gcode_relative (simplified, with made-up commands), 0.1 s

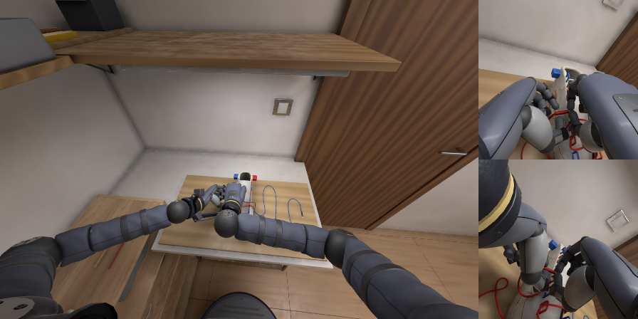R 495 53 984, 41 -13 -90, 91 7 40, 0, tips 18 37 106, 20 51 108, 7 44 67, -10 41 59, -21 41 53. L 489 73 974, 10 -82 -56, -99 -16 6, 5, tips 18 -32 107, 18 -61 108, 7 -43 74, -10 -40 66, -22 -39 60. Base. Camera 132 7 1559, 71 6 -70, 8 -100 0

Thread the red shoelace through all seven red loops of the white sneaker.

T2 G91 G1 X0.0 Y0.0 Z0.0 A0.0 B0.0 C0.0 S1.0
T2 M100 (thumb) 0.0 -4.9 0.0
T2 M100 (index) 0.7 5.2 0.1
